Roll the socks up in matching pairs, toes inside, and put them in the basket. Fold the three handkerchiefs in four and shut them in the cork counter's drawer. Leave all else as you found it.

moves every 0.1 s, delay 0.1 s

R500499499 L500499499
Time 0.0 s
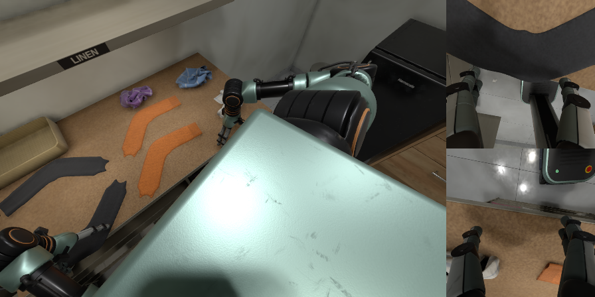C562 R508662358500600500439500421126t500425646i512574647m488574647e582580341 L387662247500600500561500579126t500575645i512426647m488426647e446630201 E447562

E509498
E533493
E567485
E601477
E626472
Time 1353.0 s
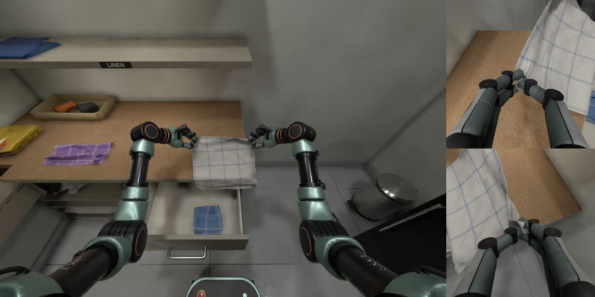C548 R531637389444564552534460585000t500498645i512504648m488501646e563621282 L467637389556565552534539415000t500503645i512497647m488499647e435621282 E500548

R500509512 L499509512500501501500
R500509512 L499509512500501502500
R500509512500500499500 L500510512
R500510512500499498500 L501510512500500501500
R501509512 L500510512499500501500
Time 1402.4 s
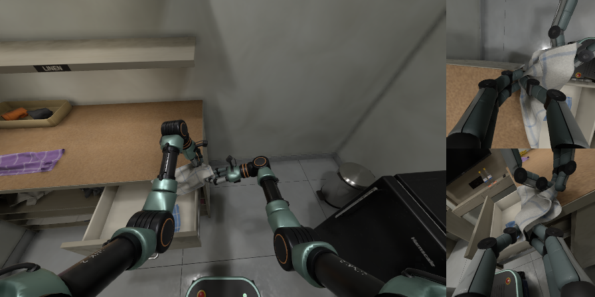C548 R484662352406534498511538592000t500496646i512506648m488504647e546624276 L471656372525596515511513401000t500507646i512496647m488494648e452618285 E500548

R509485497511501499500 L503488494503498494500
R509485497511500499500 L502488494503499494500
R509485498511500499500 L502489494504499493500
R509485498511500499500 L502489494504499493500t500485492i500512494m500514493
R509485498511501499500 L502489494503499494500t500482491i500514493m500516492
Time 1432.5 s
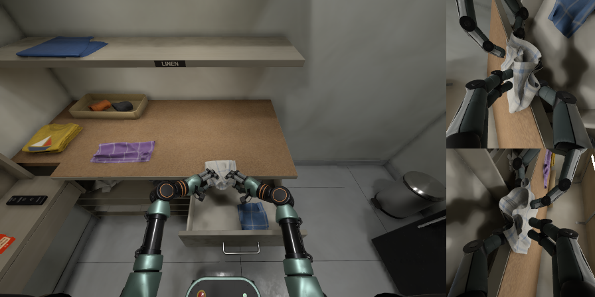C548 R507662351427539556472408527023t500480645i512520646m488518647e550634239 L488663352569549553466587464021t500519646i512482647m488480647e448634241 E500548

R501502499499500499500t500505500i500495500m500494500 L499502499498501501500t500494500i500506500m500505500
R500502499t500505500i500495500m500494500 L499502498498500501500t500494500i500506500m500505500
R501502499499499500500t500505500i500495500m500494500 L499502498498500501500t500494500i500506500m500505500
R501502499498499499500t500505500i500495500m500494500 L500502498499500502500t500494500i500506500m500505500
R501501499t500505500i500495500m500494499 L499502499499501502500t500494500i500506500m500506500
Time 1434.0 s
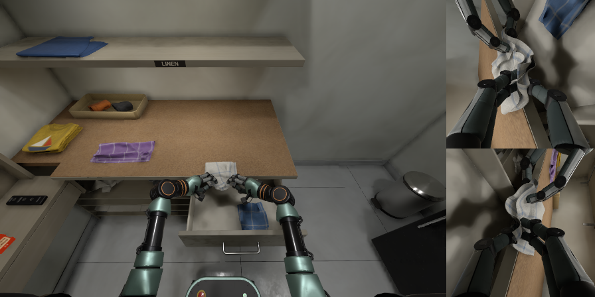C548 R508666350427543553469410531000t500492646i512506647m488504648e551634240 L487666351567556548461582459000t500509647i512494648m488494647e448634243 E500548

hold
Ri500479489
hold
hold
R500498499 L498499499
L497498499
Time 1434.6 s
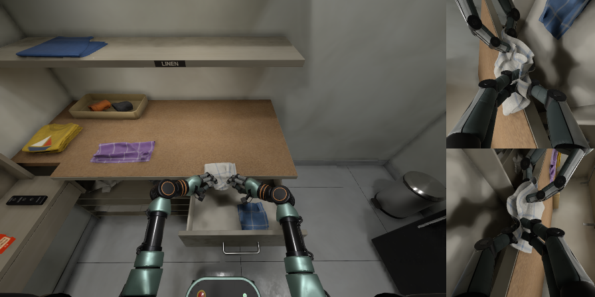C548 R508666350427543553469410531000t500492646i512506647m488504648e551634240 L487666351567556548462582459000t500508646i512495648m488495647e448634243 E500548

R501498499 L497497499
R501497499 L497497499
R502497499 L497498499
L497498499
R501498499 L498498499
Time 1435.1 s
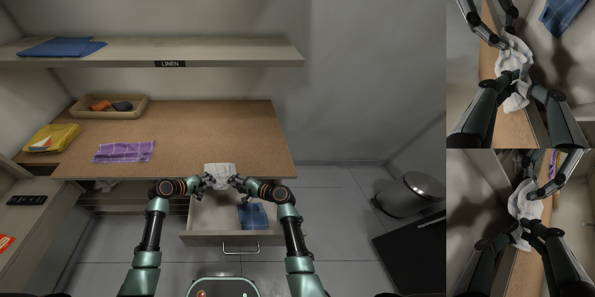C548 R509665350427543553469410531000t500492646i512506647m488504648e551634240 L486665351567556548461582459000t500508646i512495648m488495647e446634243 E500548

hold
hold
hold
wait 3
R500495498497500500500 L499495498498499499500
R500491497493501500500 L499491497496498498500
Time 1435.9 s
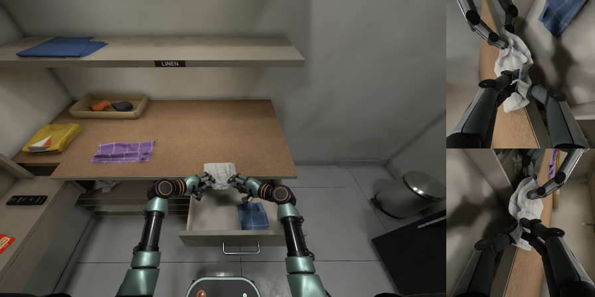C548 R509665350427544553469410532000t500492646i512506647m488504648e551634240 L485665351568556548462582458000t500508646i512495648m488495647e446634243 E500548

R500489497492502500500 L499489496496498498500
R500489496492503501500 L499490495496498498500
R500490496492502501500 L498490495495498498500
R500490496492502501500 L498490496495498497500
R500489496492502501500 L499489497495498497500
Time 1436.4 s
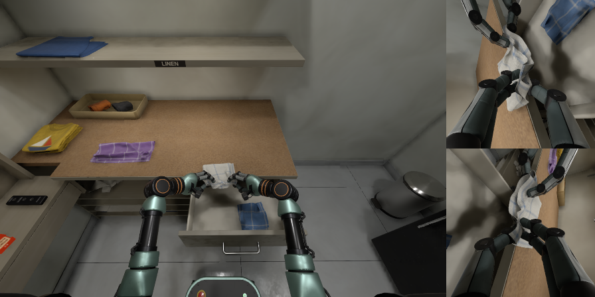C548 R509659349428551548472416547000t500492646i512506647m488504648e549634241 L484660349568557546467580449000t500508646i512495648m488495647e445634243 E500548

R500490496492502501500 L499490496495498498500
R500489496493502501500 L499490495495498498500
R500490496493502500500 L499490495496498498500
R499493494494500500500 L498493493496500499500
R499497491496497500500 L497497491497502500500
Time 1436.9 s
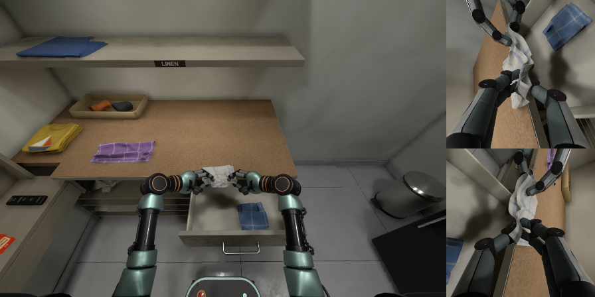C548 R509655346429556543474423558000t500492646i512506647m488504648e548634243 L484655346569558543472576442000t500508646i512495648m488495647e444634243 E500548

R498499489497496500500 L497499490497504501500
R498499489497496500500 L498499490497504502500
R498499490497496500500 L497498490497504502500
R499499490497496500500 L497499490497503502500
L498499493498502501500
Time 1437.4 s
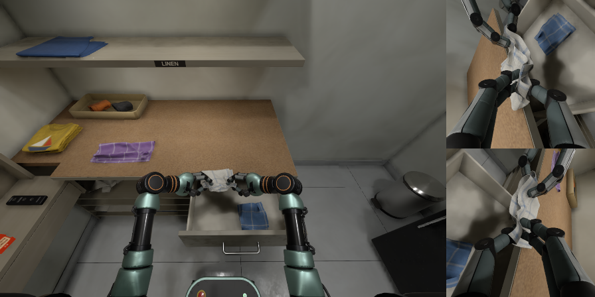C548 R507655341426558535470426560000t500492646i512506647m488504648e548634242 L482655341570562535466572440000t500508646i512495648m488495647e442635243 E500548

R500499497
L500499499
hold
hold
B502495501
B504487502
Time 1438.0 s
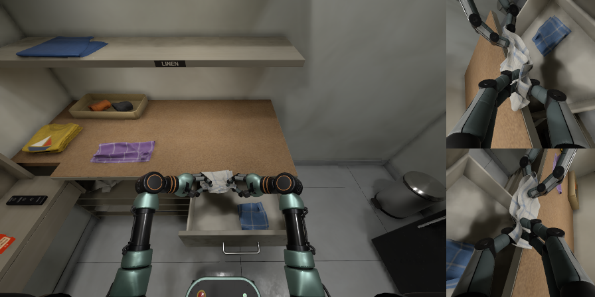C548 R508655341426558534470426560000t500492646i512506647m488504648e549634243 L483655341570563534465572440000t500508646i512495648m488495647e442635243 E500548

B506482502
B505485501
hold
hold
hold
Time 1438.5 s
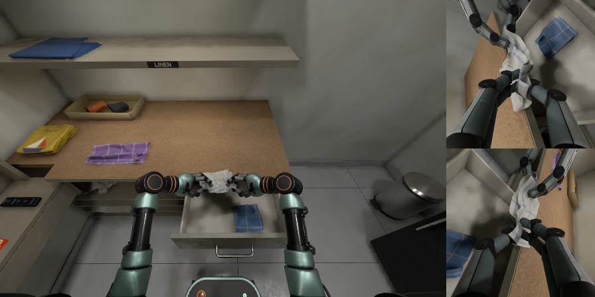C548 R506655340426558534470426561000t500492646i512506647m488504648e546634242 L482655341570563534465571439000t500508646i512495648m488495647e440634242 E500548

hold
hold
hold
hold
hold
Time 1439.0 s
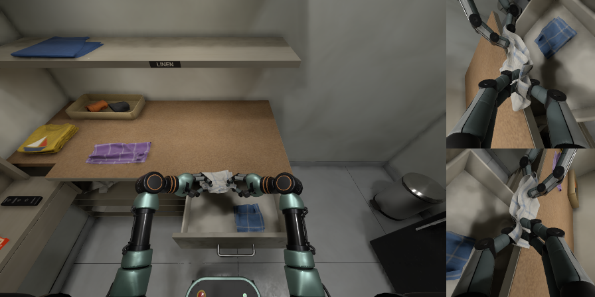C548 R507655341426558534470426561000t500492646i512506647m488504648e548634242 L482655341570563534465572440000t500508646i512495648m488495647e441635243 E500548

hold
hold
R500505499 L500504499500500501500
R499510498 L499510498
R499512497499499500500 L499512497499501502500
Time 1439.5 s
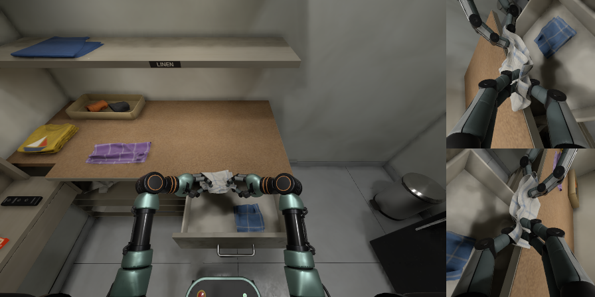C548 R507657341426558534470426560000t500492646i512506647m488504648e548634242 L482657341570563534465571440000t500508646i512495648m488495647e442635243 E500548

R498511497 L498511497
R499512498 L499511498500501502500
R499512497 L498512498
R499512497 L499512497500500502500
R498512497500499500500 L499512497499500502500
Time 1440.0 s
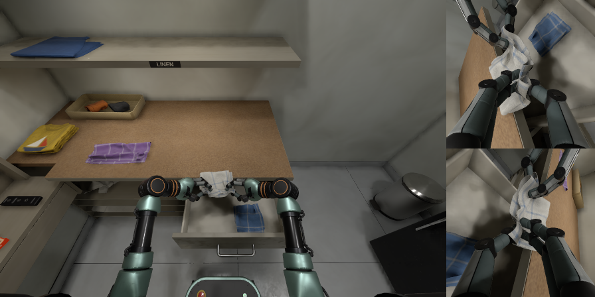C548 R506664340426558533469427561000t500492646i512506647m488504648e548634241 L482664340568566532462570440000t500508646i512495648m488495647e442635242 E500548

R499512497 L499512497499501502500
R499512497499499500500 L498512498
R499512498 L498512498500500502500
R499512498 L499512498500500502500
R500510500499500500500 L500510499499500502500
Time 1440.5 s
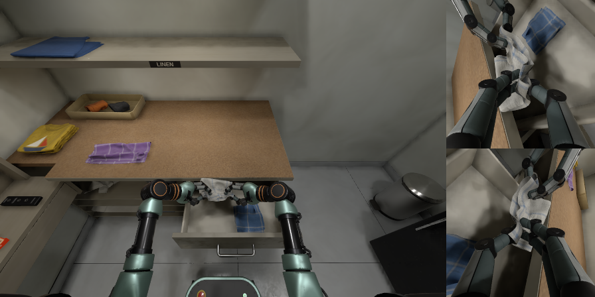C548 R505671339425558531469427561000t500492646i512506647m488504648e549634241 L481671339566568531459568439000t500508646i512495648m488495647e442635241 E500548

R500509501 L500509501498500502500
R500508503498501500500 L500508503498499502500
R500508503498501499500 L500508503498499501500
R501508503498501499500 L499507503498499501500
R500508503 L499508503498499502500
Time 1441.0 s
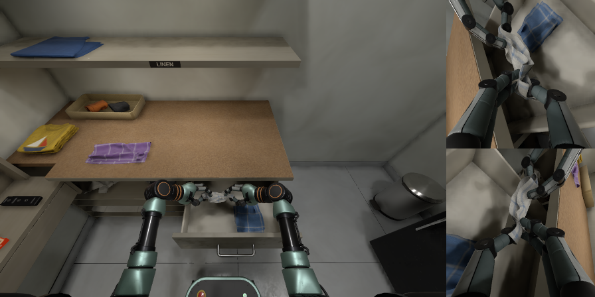C548 R505676340426560530469430564000t500492646i512506647m488504648e549634243 L481676340565571529458565436000t500507646i512495648m488495647e443634244 E500548

R500508503498500500500 L500508503
R501508503498500500500 L500508503499499502500t500473484
R501508503498501500500 L500508503498499502500
R500508502498501499500 L500508503498499501500
R500508502498501499500 L500508503498499501500
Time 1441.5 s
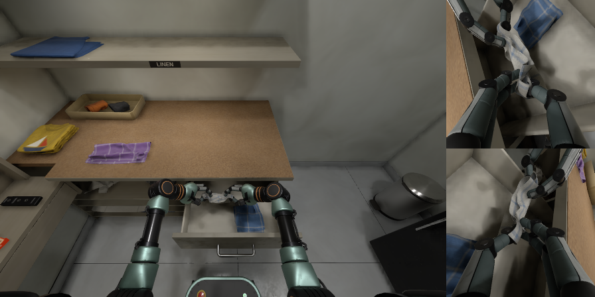C548 R505681342426561529470432567000t500492646i512506647m488504648e549634246 L481681342562573528457561434000t500507646i512495648m488495647e444634246 E500548

R500507503 L500508502499499502500
R501505502499500500500 L500504501499499501500
hold
hold
hold
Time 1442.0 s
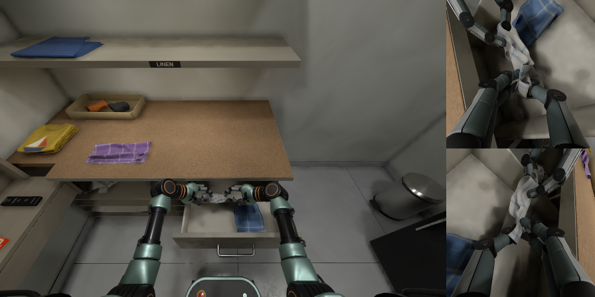C548 R505683343426562528470433568000t500492646i512506647m488504648e550634248 L481683343561574527457560432000t500507646i512495648m488495647e444634248 E500548

hold
hold
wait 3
R500502499499501500500 L500502499500500501500
R500505498 L500505499499499501500
R501506498499501500500 L500507499
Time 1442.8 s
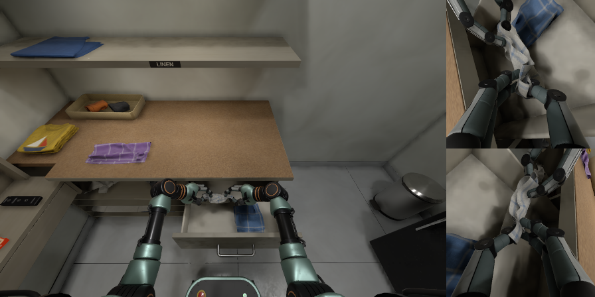C548 R505684343426562528470434569000t500492646i512506647m488504648e550634248 L481684343560575527457559432000t500507646i512495648m488495647e445634248 E500548

R501507498498500500500 L500507499498499501500
R501507499498500501500 L500507498
R500507499498501501500 L500506498499499501500
R500506498 L499507498499498501500
R500506498499501500500 L499506498498499501500
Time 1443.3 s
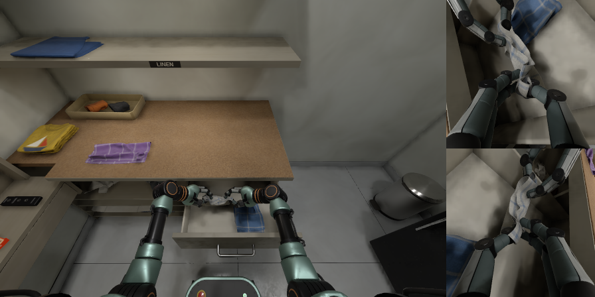C548 R505688343426562527472435571000t500492646i512506647m488504648e550634249 L481688343559576526457557430000t500507646i512495648m488494647e445634248 E500548

R501507496498500500500 L500507496498500501500
R501507495498499499500 L500507495498500501500
R501507494498499499500 L500507493498500502500
R500507493498499499500 L500507493498500502500
R500507493 L500507493498501501500
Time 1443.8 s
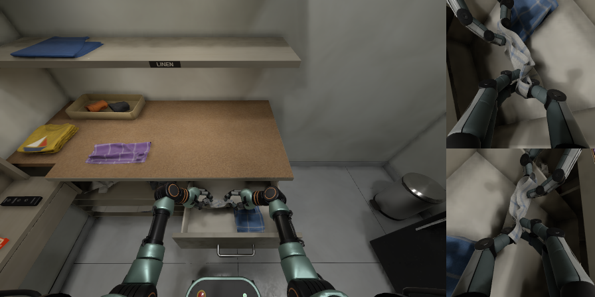C548 R505692340426563524471438573000t500492646i512506647m488504648e551634250 L481692340557578524457553427000t500507646i512495648m488494647e446634248 E500548

R500507493498499500500 L500507494498501501500
R501507494498499500500 L499507494498501502500
R501507494498498499500 L500507494498500502500
R501507494 L500507494498500501500
R500506494499499499500 L500507494498501501500
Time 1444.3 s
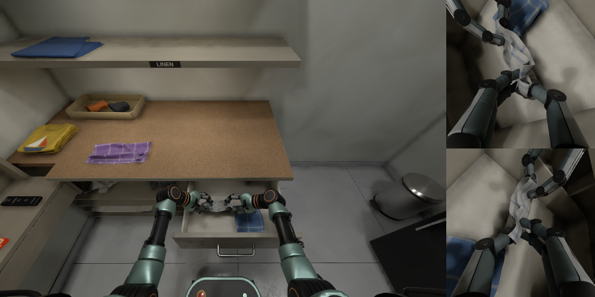C548 R505697337426564520469441574000t500492646i512506647m488504648e551633250 L481696337556581520455550426000t500507646i512495648m488494647e446634248 E500548

R500507493498499499500 L499507493498501501500
R500507493498499499500 L499507493498501502500
R501507493498499499500 L499507493498500502500
R501507493498499499500 L500507494498500501500
R501506494 L500506494498501501500
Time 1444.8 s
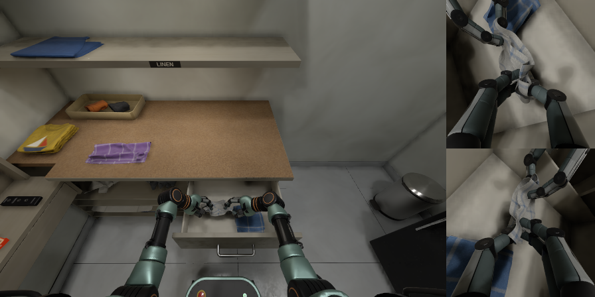C548 R505700335427566517467443575000t500492646i512506647m488504648e551634250 L481700335554582517453546425000t500507646i512495648m488494647e447634247 E500548

R501505494499499500500 L500505494
R501505493499499500500 L500504494499501501500
R501504494499498500500 L499505494499501502500
R500505494 L499504494
R501504494499499499500 L500505493499500501500
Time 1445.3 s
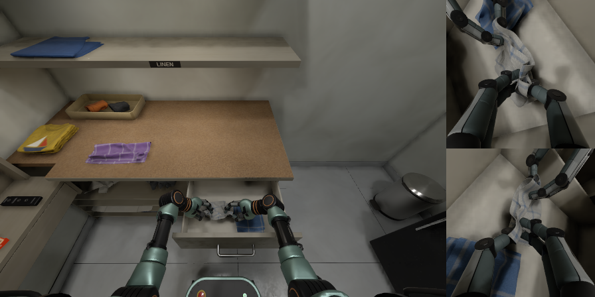C548 R505704331426566514465445576000t500492646i512506647m488504648e551634250 L481704332553584513451543425000t500507646i512495648m488494647e447634247 E500548

R501504493499499499500 L500505493498500501500
R500504494499499499500 L499505493498501501500
R500505494499499500500 L499504494
R501505494499499500500 L499504494499501501500
R501504494499499499500 L500505494
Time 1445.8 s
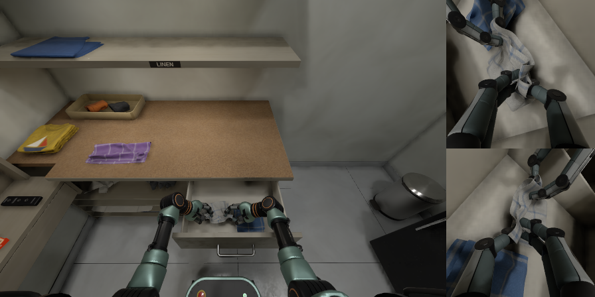C548 R505707329427567512463447576000t500492646i512506647m488504648e551634250 L481706329552585511449541424000t500507646i512495648m488494647e448634246 E500548

R501504494499499499500 L500505494499501502500
R501504494499499500500 L499504494499501502500
R501505494499499500500 L500504494498501501500
R501505494499498499500 L500505494
R501504495 L500504495499500501500
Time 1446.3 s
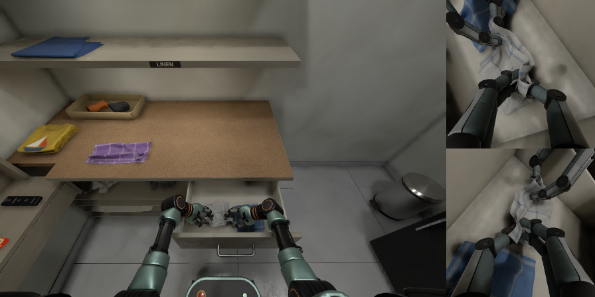C548 R505710325427567509462448577000t500492646i512506647m488504648e551634250 L481710326551586508447538424000t500507646i512495648m488494647e448634246 E500548

R500502496 L499503495
R500501497499500500500
hold
R501499500
hold
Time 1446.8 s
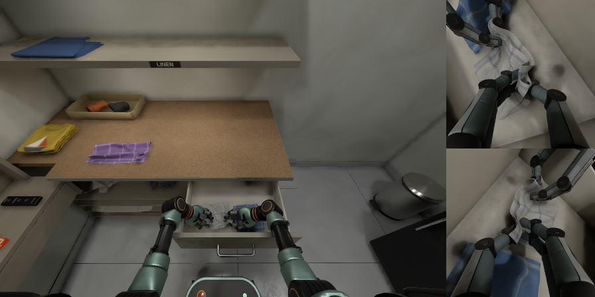C548 R505711324427568507461449577000t500492646i512506647m488504648e551634250 L481711324550586507447537424000t500507646i512495648m488494647e448634245 E500548

Rt500527484i500480489m500478487 Li500523487
Rt500517490i500489493m500488492 L499499500t500484490i500513492m500511494
R501498499t500497497i500506498m500507497 L499499500500500501500t500504497i500494497m500493498
Rt500482499i500518499m500516498 Lt500518500i500483499m500481500
R501498499t500479500i500520500m500521499 L500498500t500521500i500479499m500479500
Rm500518501 L500498500500500501500t500517501m500484501
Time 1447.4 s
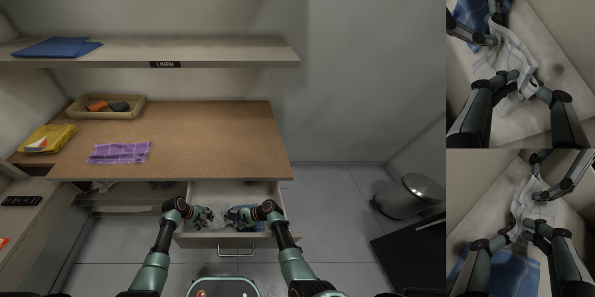C548 R506711324427568507461450577022t500479645i512520646m488517646e551634250 L481711324549587507447537424023t500521645i512482646m488480646e448634245 E500548

R500498499t500493501i500507501m500510501 L500498499t500507500i500491500m500493500
Li500497500
R501498500 L500498499
Rt500501500i500499500m500499500 Lt500499500
Rm500499500 L500499500m500501500
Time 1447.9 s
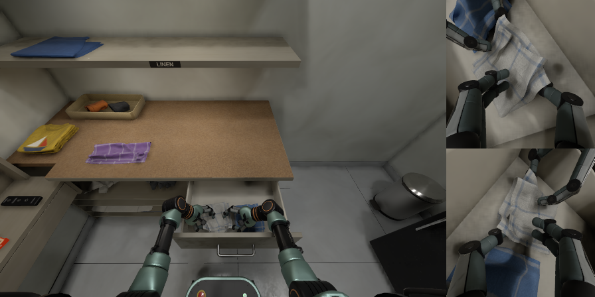C548 R506710324427568507460450577037t500472646i512527647m488526647e551634249 L481710324549587507446536424037t500528645i512474646m488473646e449634245 E500548

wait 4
R499499499
L499499500
hold
hold
hold
R502499499500500499500 L498499498500500501500
